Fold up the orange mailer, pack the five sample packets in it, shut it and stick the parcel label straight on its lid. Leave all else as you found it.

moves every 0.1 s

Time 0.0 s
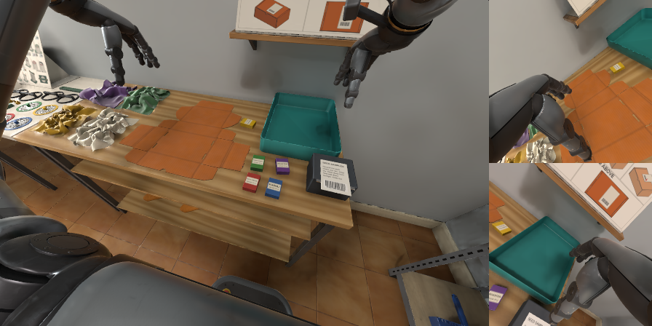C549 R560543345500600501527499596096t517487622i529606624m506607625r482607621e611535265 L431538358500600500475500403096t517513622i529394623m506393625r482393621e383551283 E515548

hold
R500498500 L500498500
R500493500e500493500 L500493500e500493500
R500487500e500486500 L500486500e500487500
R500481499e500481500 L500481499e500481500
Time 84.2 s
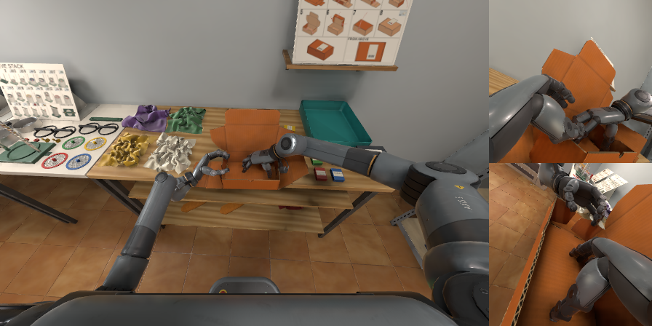C550 R512644356498600502406497533096t517490622i529606623m506607625r482607621e596572292 L481627353599513507501541409043t521479623i527420625m506419624r484418621e423621241 E500550

hold
Rt501502500
hold
hold
hold
Rm500488502
hold
hold
hold
hold
hold
hold
hold
hold
hold
hold
hold
hold
hold
hold
hold
hold
hold
Rm500487502
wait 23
Rm500487503
hold
hold
hold
Rm500487502
hold
hold
hold
hold
hold
hold
hold
hold
hold
hold
hold
hold
hold
hold
hold
hold
hold
hold
Rm500487501
hold
hold
Rm500487502
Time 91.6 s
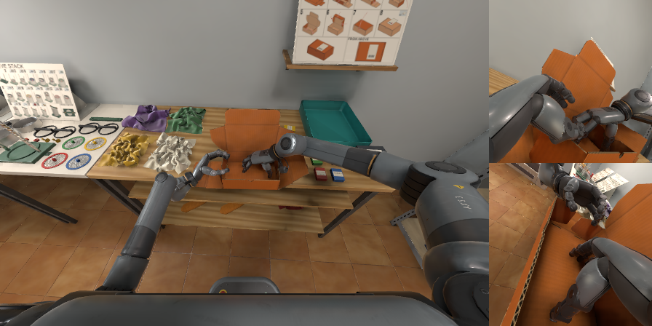C550 R513644356498600502406498533096t517490622i529606623m506607624r482607621e596572292 L481627352599513507501541409043t521479623i527420625m506419624r484418621e423621241 E500550

hold
hold
hold
Rm500487503
hold
hold
Rm500486503
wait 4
R504499498t500514503i499495501m500491500r500494500
R504483498t500519502i499489501m500488500r501489500
R502460499t499517501i499488501m500490499r501489500 Lt495507500
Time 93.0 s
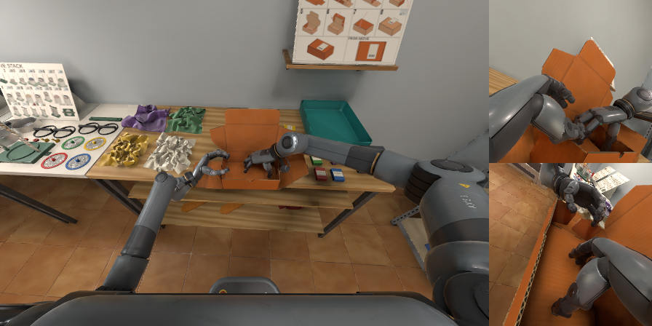C550 R513641355499600501406499533082t517501624i528600625m506598625r483601621e597569291 L481627352599513507501541409044t521480623i527420625m506419624r484418621e423621241 E500550

R500444497t499510500i499488500m500489500r501489500
R499439496t500501500i499488500m500488500r501489500
R502441497500500501500t500501500i499489500m500489500r501489500
R513450498500498505500i500495500m500495500r501491500
R527461498501496509500t500502500i500496500m500497500r500495500
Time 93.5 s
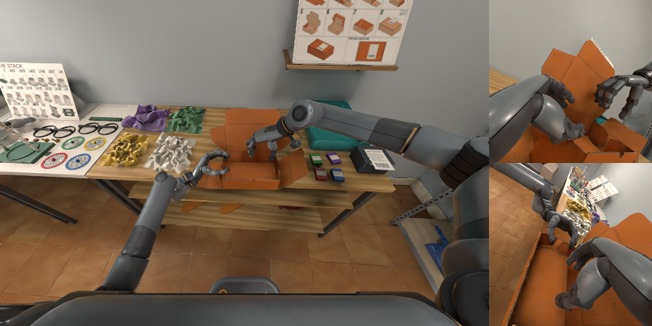C550 R516610353497600501405497532056t517510624i527583625m506583625r484584621e605554288 L481627352599512507501541409044t521480623i527420625m506419624r484418621e423621241 E500550

R544474500502493515500t500499500i500499500m500499500
R557485501503491520500t500512499i499492499m500496499
R564492502503491523500t500501500i500499500m500499500
R564497502503491523500t500507500i500496500m500498500
R563505501504491521500t500496500i500503500m500501500
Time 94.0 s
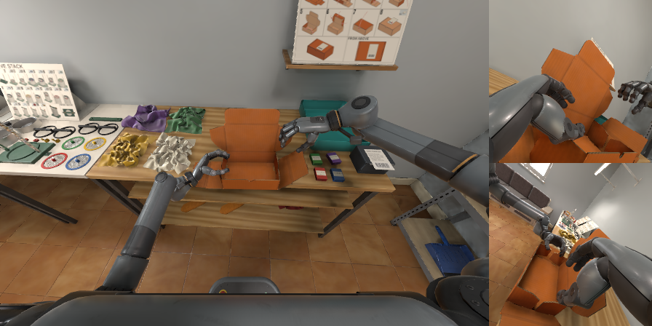C550 R544601352462592504409462516048t517515624i526579625m506580624r484582621e617562270 L481627352599513507501541409044t521480623i527420625m506419624r484418621e423621241 E500550

R562513501504491520500m500501500 L500507499
R557520500503492519500t500497500
R549527499502494516500
R530541497501496509500
R512552496
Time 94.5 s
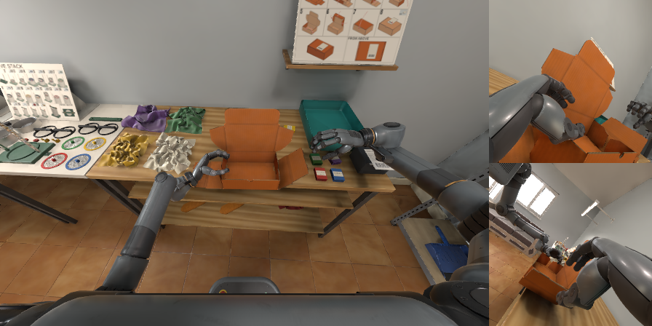C550 R570612351435576502424435502052t517513624i527580624m506581624r484582621e613575270 L481627352599513507501541409044t521480623i527420625m506419624r484418621e422621241 E500550

R501551496500500499500
R498544497
R496536499
R494528501
R495516501
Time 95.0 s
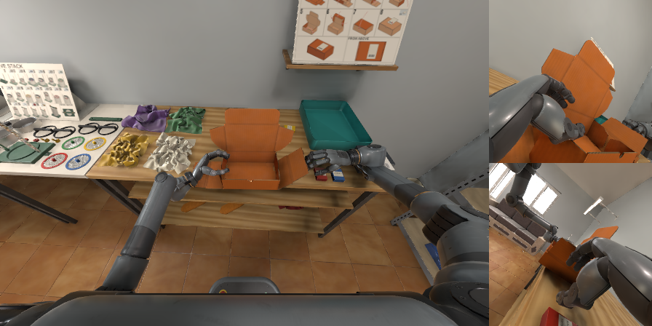C550 R569634350435576502424435502051t517513624i527581624m506581624r484582621e606584273 L481627352599513507501541409044t521480623i527420625m506419624r484418621e423621241 E500550

hold
hold
hold
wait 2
R500501501
R501501501
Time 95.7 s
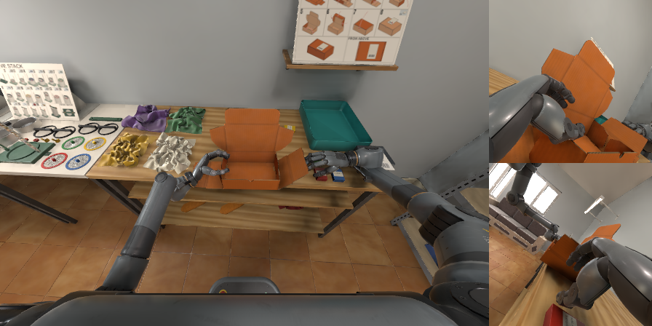C550 R569635350436577502423436502051t517513624i527581624m506581624r484582621e606585273 L481627352599513507501541409044t521480623i527420625m506419624r484418621e423621241 E500550

hold
R500501501
hold
hold
R491493501
R482486501500500499500
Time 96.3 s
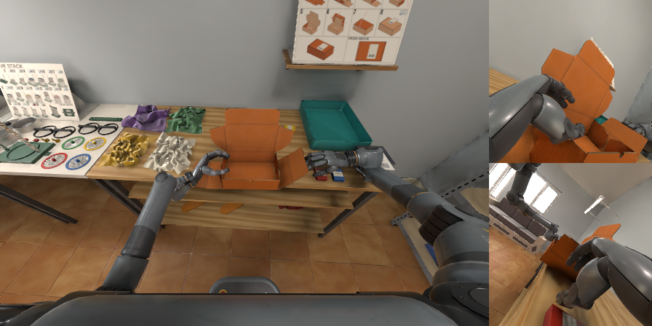C550 R567634350436577502423436502052t517513624i527581624m506581624r484582621e607584272 L481627352599513507501541409044t521480623i527420625m506419624r484418621e423621241 E500550

R479483501
R480483501500500499500
R480483501
R480484501499500499500
R478487501499500498500
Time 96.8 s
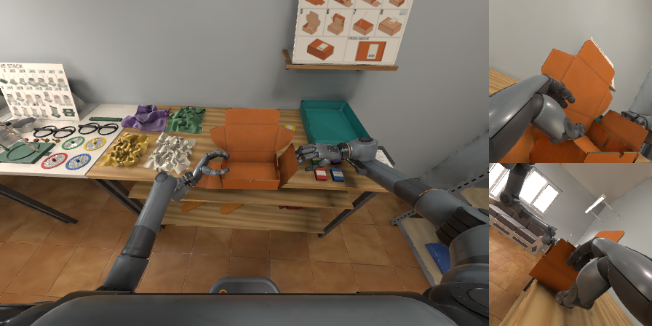C550 R557626350438578502422438502051t517513624i527581624m506581624r484582621e611581270 L481627352599513507501541409044t521480623i527420625m506419624r484418621e423621241 E500550

R476489502500500498500
R474491502500500498500
R474494501500500496500
R474498501500500492500
R473501501500500489500
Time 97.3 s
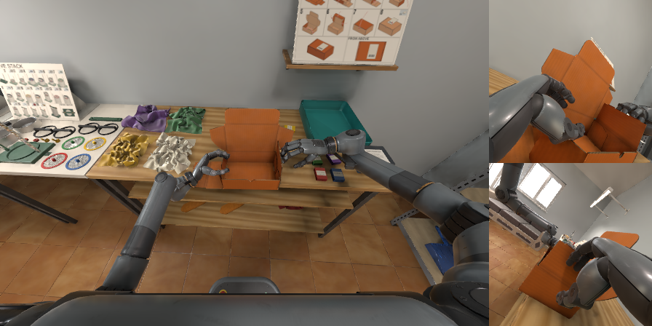C550 R542621350445583502417445502051t517513624i527581624m506581624r484582621e611578271 L481627352599513507501541409044t521480623i527420625m506419624r484418621e423621241 E500550

R473505501500500486500
R475509501499500484500
R478515501499500482500i500502501
R483520501500500480500i500503501
R491524501500500479500
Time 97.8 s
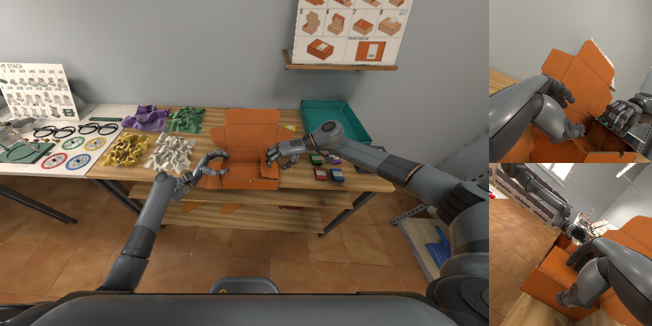C550 R531626351470595501405470503051t517513624i527580625m506580624r484582621e608571279 L481627352599513507501541409044t521480623i527420625m506419624r484418621e423621241 E500550

R498526501499500479500
R501526501499500483500m500502501
R501525501500500489500i500499500
R501517501500500494500
Rm500499500
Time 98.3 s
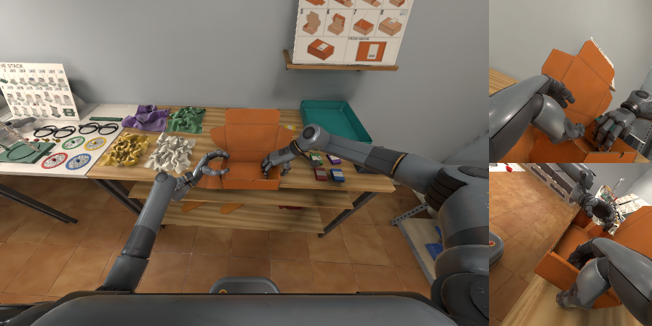C550 R531639351500600500400500503053t517513624i527582625m506583625r484582621e604568286 L481627352599513507501541409044t521480623i527420625m506419624r484418621e423621241 E500550

Ri500499499
Ri500498499m500498500
Rt500503500i500500499m500499500r500497500
R502502501t500505500i500500501r500495500
R502503500i500500501r500495500
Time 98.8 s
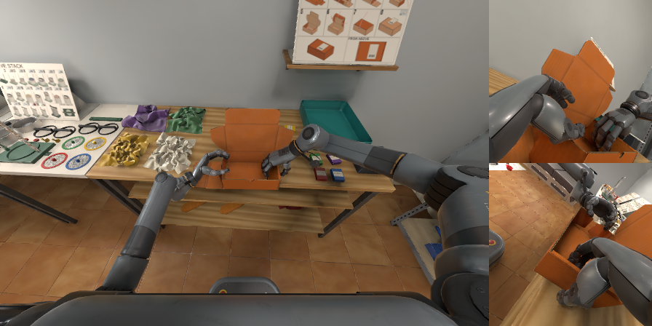C550 R532640351500600500400500503050t517516624i527582625m506582625r484580621e604568286 L481627352599513507501541409044t521480623i527420625m506419624r484418621e423621241 E500550

R502503500t500504500r500500499
R502503501t500504500
R503504501r500501500
R503504501t500503500i500501500
R502504501t500503500
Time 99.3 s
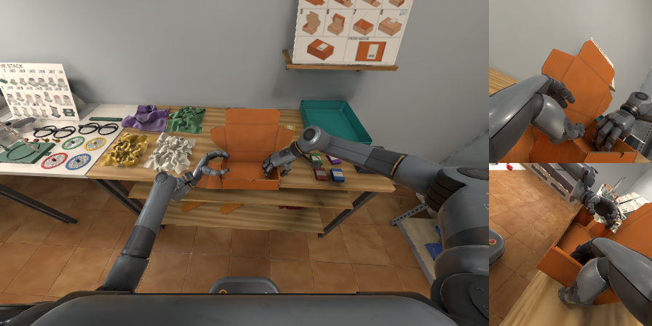C550 R533641351500600500400500503045t517521624i527583625m506582625r484581621e604569285 L481627352599513507501541409044t521480623i527420625m506419624r484418621e423621241 E500550

R502504501t500503500
R502504501t500503500
R502503500t500503500
R502503500t500503500
R502502501t500503500
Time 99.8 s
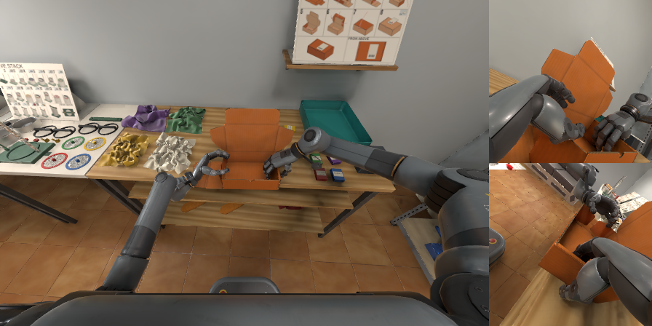C550 R534642351500600501400500503041t517525624i527583625m506582625r484581621e604569285 L481627352599513507501541409044t521480623i527420625m506419624r484418621e423621241 E500550

Rt500503500
R501501501t500503500
Rt500503500
hold
R502501501t500502500
hold
Rt500502500i500501500
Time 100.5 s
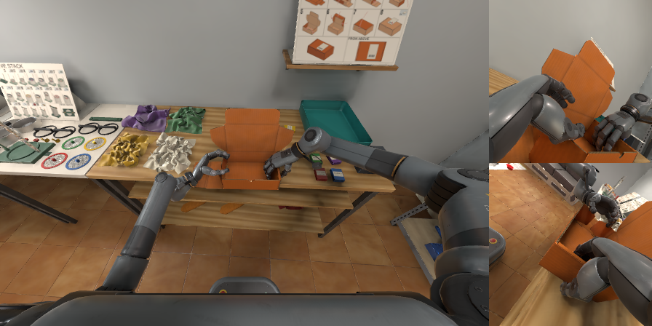C550 R534642351500600500400500503036t517531624i527584625m506583625r484582621e604569285 L481627352599513507501541409044t521480623i527420625m506419624r484418621e423621241 E500550

R502501501t500502500m500499500r500499500
Rt500502500
Rt499502500i500501500m500499500r500499500
Rt499502500r500500499
Rt500502500
Rt500503500i500501500m500499500
hold
Rt500502500m500499500
Rt500502500i500502500
Rt500503500
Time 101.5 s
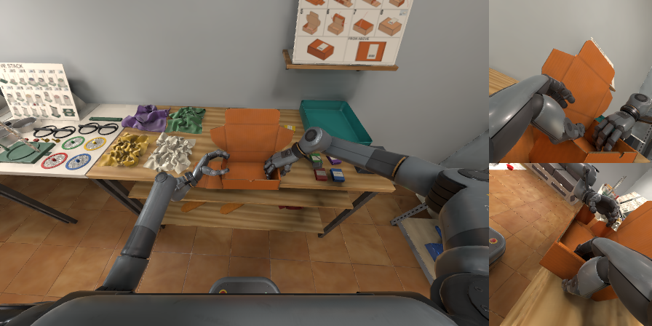C550 R535642351500600500400500503033t517536624i527586625m506584625r484583621e605569285 L481627352599513507501541409044t521480623i527420625m506419624r484418621e423621241 E500550

Rm500499500r500500501
Rt500503500i500502500
Rt500503500
Rt500503500m500499500
Rt500503500i500502500
Rt500503498i500499499m500498499
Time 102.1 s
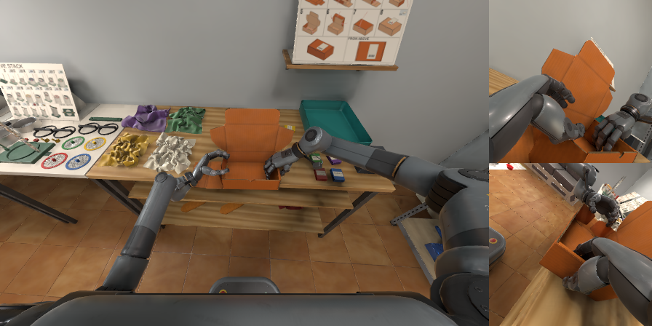C550 R535642351500600500400500503030t517541624i527589625m506585625r484584621e605569285 L481627352599513507501541409044t521480623i527420625m506419624r484418621e423621241 E500550

Rt502515493i499491500m500494499r500498499
R501501501t504525487i499483499m500490498r500496499
R501499501t504527485i499484499m500489498r500495499
R501498500t504526486i499486499m500488498r500494500
R501499500t504525487i499486499
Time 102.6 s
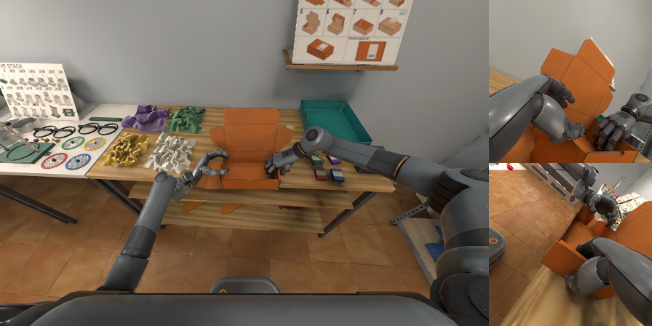C550 R535642351500600500400500503019t517546621i527581625m506582624r484581621e605569284 L481627352599513507501541409044t521480623i527420625m506419624r484418621e423621241 E500550

R500501501r500494500
R500503501t505524487i499487498m500489498r500494500
R499503501t505524487r500494499
R499503501
R498503501t505525488m500492499r500495500
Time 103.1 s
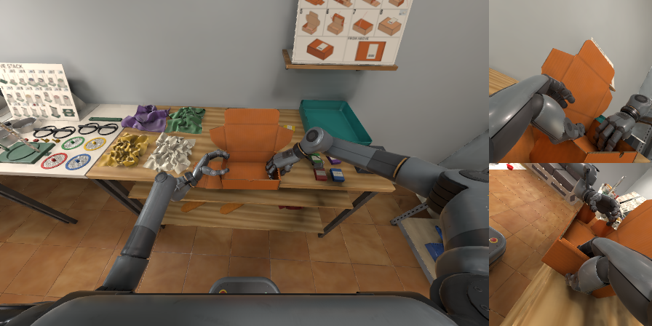C550 R536643351500600500400500503012t517548620i526576624m506577623r485577620e605569284 L481627352599513507501541409044t521480623i527420625m506419624r484418621e423621241 E500550

Ri500491499
Rm500493499r500496500
R496500501t505524488i500490499m500492499r500495499
R496498501t504521490i499490498m500491498
R496498501t504522490
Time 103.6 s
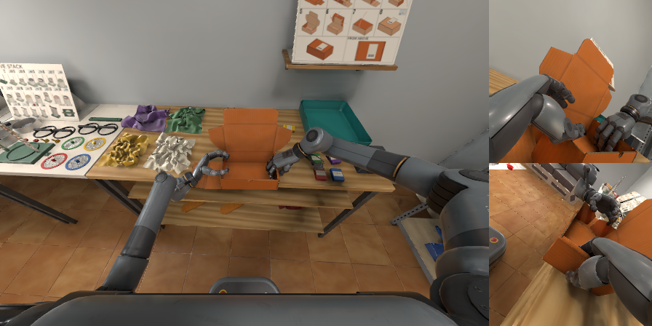C550 R536643351500600500400500503004t517553621i526573624m506573624r485574620e604569284 L481627352599513507501541409044t521480623i527420625m506419624r484418621e422621241 E500550

Rt504523489i500490498m500491498
hold
Rt505524487
hold
Rt503516492i500493498m500494498r500497500
R495499500t501504499i500498500m500499500r500499500
R494498501t500499500i500501500m500501500r500501500
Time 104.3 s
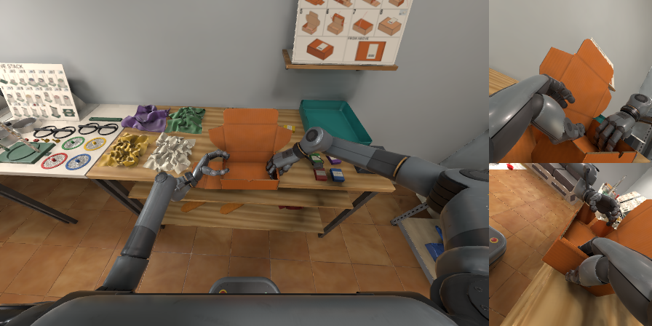C550 R535642351500600500400500503006t516550623i526573624m506573624r485574621e604569284 L481627352599513507501541409044t521480623i527420625m506419624r484418621e422621241 E500550

R493498501t500499499i500502500m500502500r500502500
R493500501t500501499i500503500m500503500r500503500
R494500501t501502498i500503500m500503500r500503500
R495499501t501494498i501507500m500507500r499507500
R494499501t502480498i501512500m500511500r499512500
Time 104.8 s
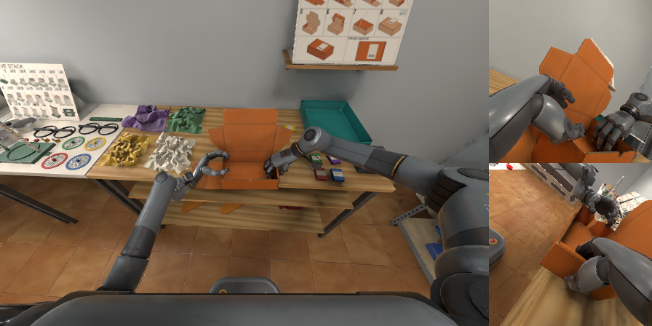C550 R534642351500600500400500503019t516542623i526577624m506578624r485578621e604569285 L481627352599513507501541409044t521480623i527420625m506419624r484418621e423621241 E500550

R495495501t502471497
R498483501t502473498i500505500m500504500r500504500
R500472501t500488501i500499500m500499500r500499500
R500469501t499499502i500497500m500497500r500497500
R501470501500500501500t499504502i500496500m500496500r500496500
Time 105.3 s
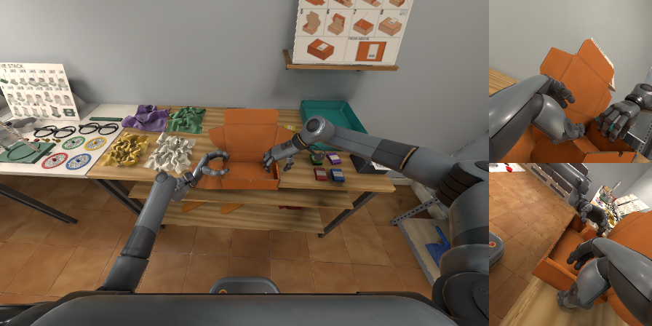C550 R532631351500600501400500503054t517515623i527585624m506585624r484586621e606564285 L481627352599513507501541409044t521480623i527420625m506419624r484418621e423621241 E500550

R504475501500500503500i500496500m500496500r500496500
R509484501499500505500i500495500m500495500r500495500
R516495501499500509500i500495500m500495500r500495500
R518504501500500511500i500495500m500495500r500495500
R511510501500500507500r500496500
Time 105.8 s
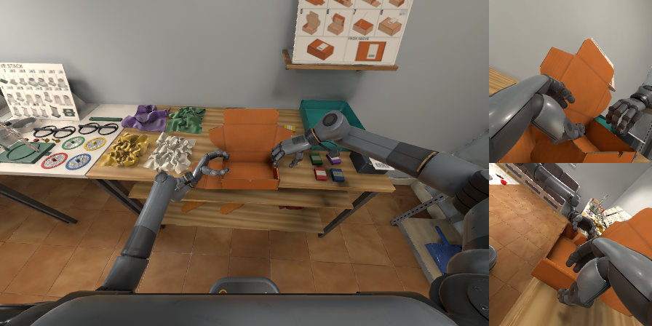C550 R538625350487599501401487503043t517518623i526577624m506577624r485578621e610564280 L481627352599513507501541409044t521480623i527420625m506419624r484418621e423621241 E500550

R503512501i500498500
R499512501
R499512501r500499500
R501515501
R502517501
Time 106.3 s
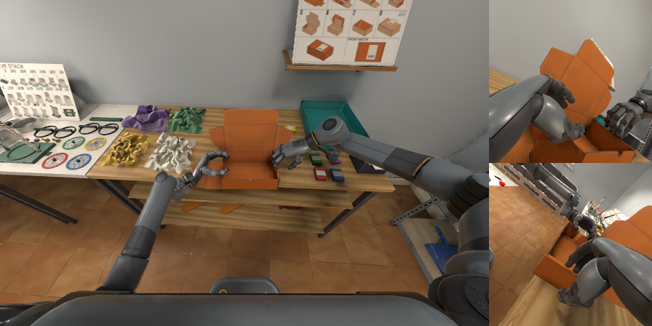C550 R538628351484599502401484503041t517518623i526576624m506575622r485576621e610567280 L481627353599513507501541409044t521480623i527420625m506419624r484418621e423621241 E500550

R502516501m500502503
R503515501
R503515501m500502504
hold
Rm500503505
hold
R503513501t500495500i500504500m500510505r500505500 L501504501
R503505501t500489500i501510500m500518505r499510500 L498497502
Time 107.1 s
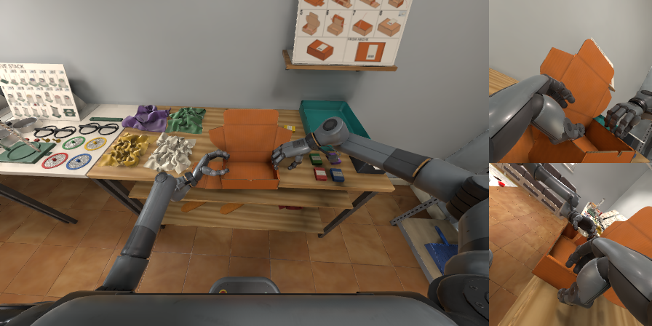C550 R538628351483599502401483502042t517517623i526577624m506575623r485577621e610567280 L481627352599513507501541409044t520480623i527420625m506419624r484418621e423621241 E500550

R502497501t500488500i501512500m500522504r499512500 L495489502r500501500
R499490501t500491500m500520502 L493482502i500499500
R497483500500500498500m500502498 L489482502496499501500t500502500
R492488499500500497500m500494498 L478492508484496506500e459482502
R487496499500500496500 L469502515473493510500e440468508
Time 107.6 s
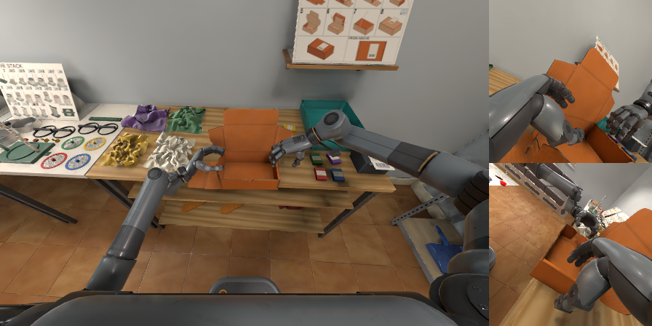C550 R537623351487599501401487503069t517505623i527589624m506592626r484589621e610563280 L474621354598518508502530405051t517487623i527420625m506419624r484419621e412617240 E500550

R485501501500500495500 L466505518470492510500e441461514
R486501501500500495500 L466504518470492510500e455463517
R485500500500500495500 L466504518469491511500e470469520
R485500500500500495500 L464504519467490512500
R489501500500500496500 L471503515474492509500
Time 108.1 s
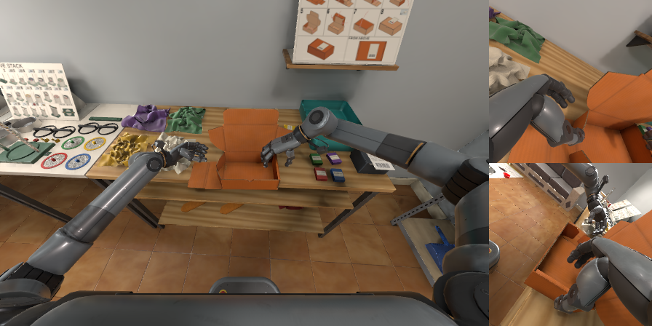C550 R529623351497600501400497503068t517504623i527589624m506589625r484589621e606561285 L455624363591542505517474405051t517487623i527419625m506419624r484419621e390598250 E500550

R494500501 L486502508488496504500
hold
hold
hold
hold
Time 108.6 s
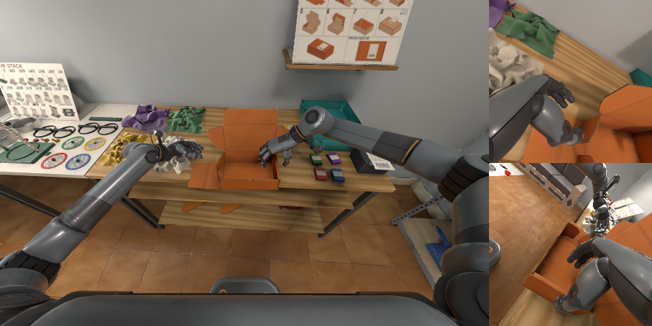C550 R528623351498600501400498503068t517504623i527589624m506589625r484589621e605561286 L451625365589546503521465409051t517487623i527419625m506419624r484419621e389596253 E500550

hold
R500500499 L500499499
L500499498
hold
hold
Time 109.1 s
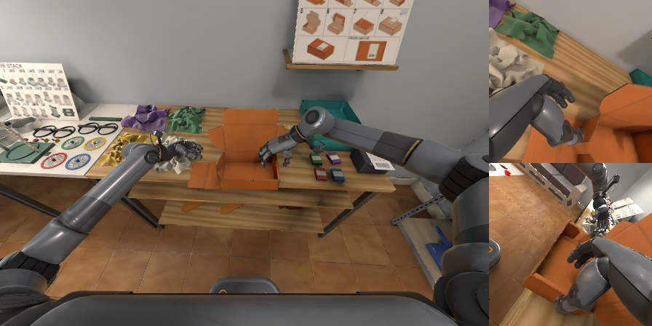C550 R528623350498600501400498503068t517504623i527589624m506589625r484589621e606561286 L451625365589545503521465409051t517487623i527419625m506419624r484419621e389596253 E500550

hold
R500509500 L501502501t500496500i500503500m500503500r500503500
R500517500 L504505501500499500500t500495500i500505500m500505500r500505500
R501520500500499500500 L505506501t500495500
R501520500 L505506502t500496500i500505500m500505500r500505500
